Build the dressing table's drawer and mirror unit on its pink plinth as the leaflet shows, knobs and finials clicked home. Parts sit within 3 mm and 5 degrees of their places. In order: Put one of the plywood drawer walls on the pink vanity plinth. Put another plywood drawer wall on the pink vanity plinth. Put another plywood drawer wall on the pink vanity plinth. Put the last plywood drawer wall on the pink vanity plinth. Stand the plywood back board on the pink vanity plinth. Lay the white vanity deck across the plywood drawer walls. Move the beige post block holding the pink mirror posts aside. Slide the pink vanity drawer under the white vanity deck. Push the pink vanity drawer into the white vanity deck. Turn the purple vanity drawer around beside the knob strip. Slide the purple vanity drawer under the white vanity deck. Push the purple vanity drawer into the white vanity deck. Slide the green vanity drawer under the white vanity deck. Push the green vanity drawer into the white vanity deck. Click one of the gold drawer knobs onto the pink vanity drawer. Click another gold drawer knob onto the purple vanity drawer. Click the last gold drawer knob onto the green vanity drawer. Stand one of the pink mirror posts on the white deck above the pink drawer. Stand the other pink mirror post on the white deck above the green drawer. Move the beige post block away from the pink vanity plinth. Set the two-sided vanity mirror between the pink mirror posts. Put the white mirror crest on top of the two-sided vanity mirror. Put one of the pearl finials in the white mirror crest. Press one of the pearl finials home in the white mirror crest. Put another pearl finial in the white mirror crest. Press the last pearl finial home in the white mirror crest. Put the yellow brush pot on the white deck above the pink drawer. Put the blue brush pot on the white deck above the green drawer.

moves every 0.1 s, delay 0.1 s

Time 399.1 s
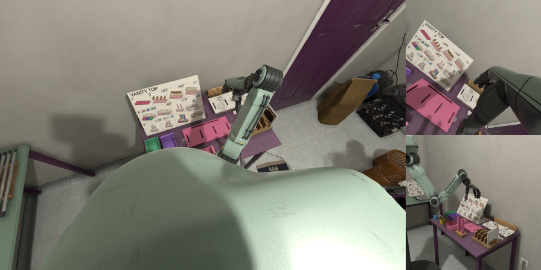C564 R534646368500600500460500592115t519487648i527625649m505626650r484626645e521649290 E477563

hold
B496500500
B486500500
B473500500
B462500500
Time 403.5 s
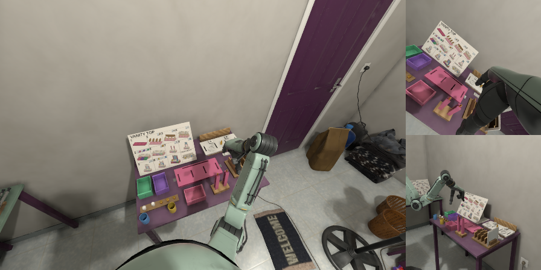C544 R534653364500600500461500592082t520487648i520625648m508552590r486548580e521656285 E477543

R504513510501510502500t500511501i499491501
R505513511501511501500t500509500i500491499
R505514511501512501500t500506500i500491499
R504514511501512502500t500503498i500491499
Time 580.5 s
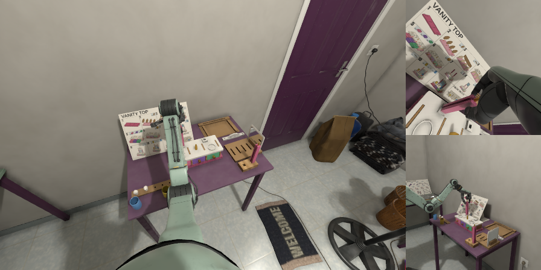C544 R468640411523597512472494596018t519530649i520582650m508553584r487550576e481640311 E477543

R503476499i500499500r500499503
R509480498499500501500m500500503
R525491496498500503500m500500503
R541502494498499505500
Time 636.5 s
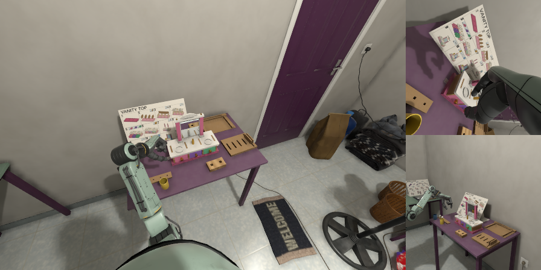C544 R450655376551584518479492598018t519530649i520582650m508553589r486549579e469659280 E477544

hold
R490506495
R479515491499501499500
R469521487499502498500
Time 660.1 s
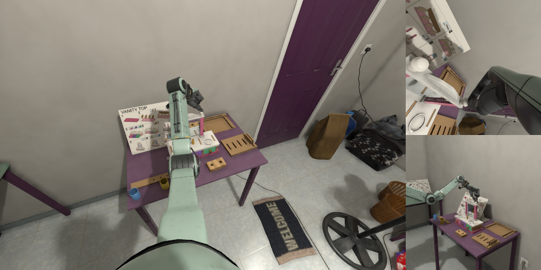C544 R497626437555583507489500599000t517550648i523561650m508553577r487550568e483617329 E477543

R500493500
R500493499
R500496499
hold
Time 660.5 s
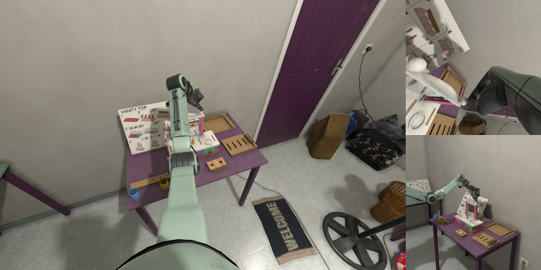C544 R497623436555583505489501599000t518550648i523561650m508554576r487552568e483616329 E477543

hold
hold
hold
R498490494500500501500t505527487i506471485
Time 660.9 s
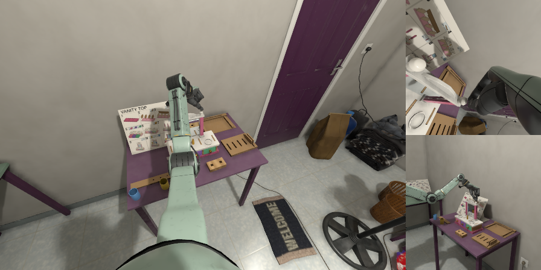C544 R497623436555583505489501599000t518550648i523561650m508554576r487552568e483616329 E477543

R496483487500500503500t504514493i504485493m500499503r500498502
R493497475501500505500t502488499i500512500m500499507r500497508
R490518463502500507500t500470501i497528502m500497510r500498507
R488528457501500508500t499470502i495532502m500499509r500498508
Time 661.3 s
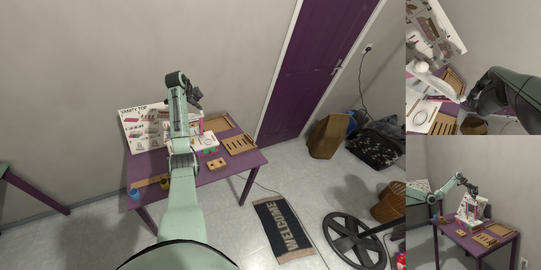C544 R495620430552585506488500599000t520548647i527562650m508553579r487550571e483619328 E477543

R487530457501500508500t500479501i496522500m500501507r500499506
R487530457501500508500t500492500
R486531457500500508500t500498500i498502499
R484531458500500508500
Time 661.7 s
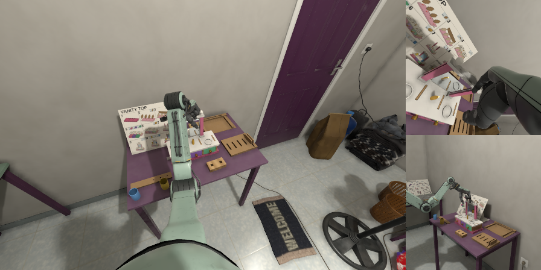C544 R489633411541591510488494599036t519518648i521594651m508553589r487548580e484638313 E477543

R483531459501500508500
R481531461501499508500t500501500i500499500
R478531461500499508500
R476531462501500508500
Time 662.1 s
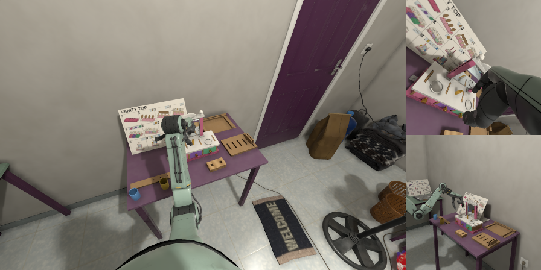C544 R481646393529595513488490599036t519518649i520594650m508553590r487548580e484653296 E477543

R475531464501500508500
R473531465501499509500
R472530466501499509500
R472530467501500508500
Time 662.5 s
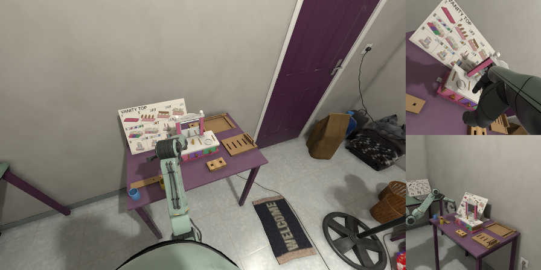C544 R469659377517597516488486598035t519519649i520593650m508553590r487548580e485663276 E477543

R471530468501500508500
R471529469501499508500
R473527471501499508500
R478522476501500506500
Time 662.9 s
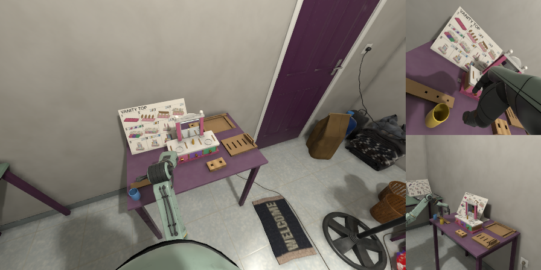C544 R456673363505598518490483598035t519519649i520593650m508553590r487548580e488669257 E477543

R484517483501500505500
R492509491
hold
hold
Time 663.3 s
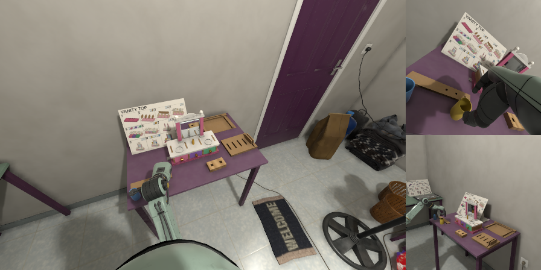C544 R448680355498598520491480598035t519519649i520593650m508553590r487548580e492670247 E477543

R500500501
R499501501
R499507501
R499513501500499500500
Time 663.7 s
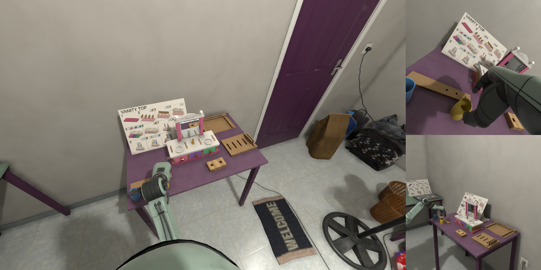C544 R448680355498598519491481598035t519519649i520593650m508553590r487548580e492670248 E477543

R499517501
R499517501t501501500i500497499
R500511500t501505500i500494499
R500505499t500508500i500491500
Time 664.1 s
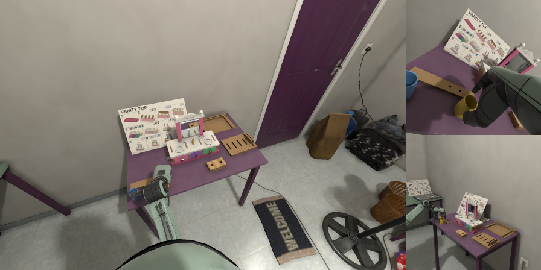C544 R448687356498598519490481598034t519519649i520592650m508553590r487548580e493670245 E477543

R500501500t500510500i500490500
Rt500510500i501489500
Rt500500499i500498500
Rt501503499i501495499m500500498r500500498
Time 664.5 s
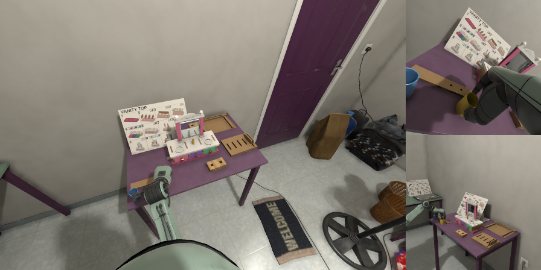C544 R448688356498598519490481598024t519526649i520584650m508553590r487548580e493670245 E477543

Rt501508498i501491497m500499496r500500496
Rt501510499
Rt500512498i501491498m500500496r500500496
Rm500500496r500500497
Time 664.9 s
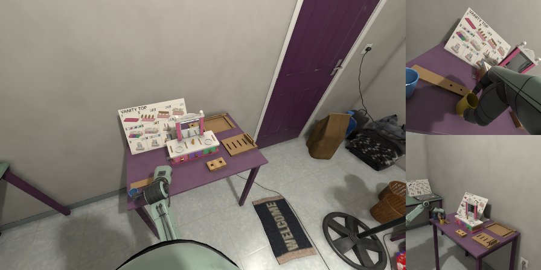C544 R448688356498598519490481598023t520525649i520583649m508552586r487548577e493670245 E477543

R500499500m500500496r500500497
R500492500t501511498m500500496r500501497
R500482500
R501473503i501490498m500500496r500501497
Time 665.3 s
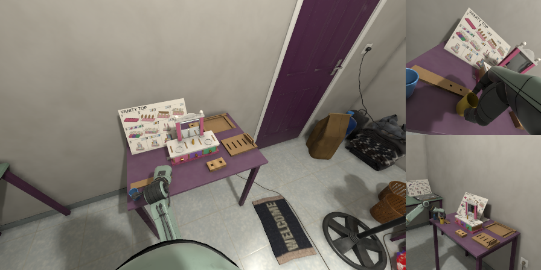C544 R448687356498598519490481598023t519526648i520583650m509552581r487549573e493670245 E477543

R502466507
R506463518m500501497r500501497
R510466529
R513473538
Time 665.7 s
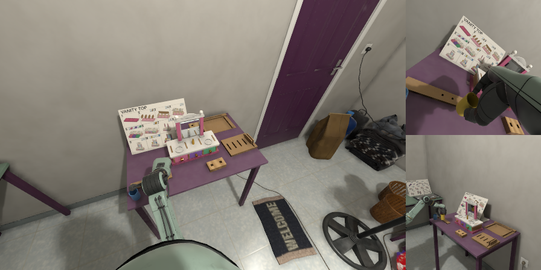C544 R449673360498598520490480598023t519526648i520583650m509553577r487550569e489669254 E477543

R515480543m500501499r500501499
R515484544
R515485545
R515485545501501500500
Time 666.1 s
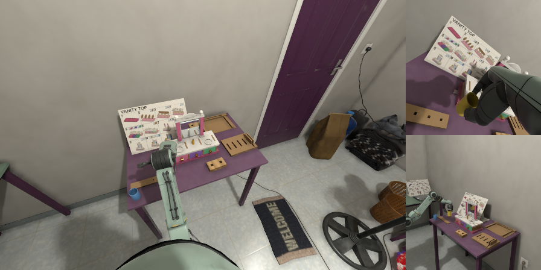C544 R455663378498598519490481598024t519526648i520583650m508554576r487551568e485664273 E477543

R515485544
R515490543
R513497539
R508508525
